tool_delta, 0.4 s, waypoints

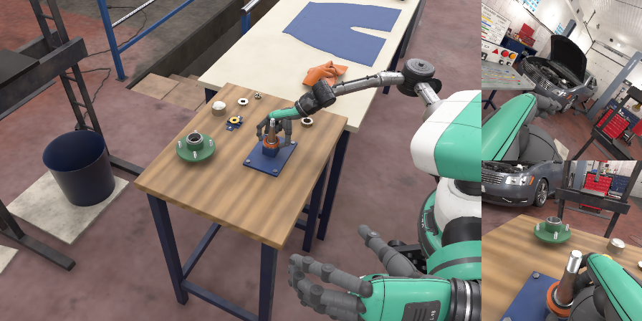R 84 855 919, -27 88 -39, -89 -8 44, 35, tips 18 14 116, 15 83 119, 6 45 65, -10 42 58, -22 41 52. L 112 440 275, -54 25 80, 84 17 52, 96, tips 15 12 123, 21 -106 124, 4 -106 125, -13 -107 122, -28 -104 102. Base. Camera 1763, -1 71 70, 100 1 0

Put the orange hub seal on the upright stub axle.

R501500501500500500535t498475508i500522505m500499507r500499508l501498507 L500500500500500500500 B500500500
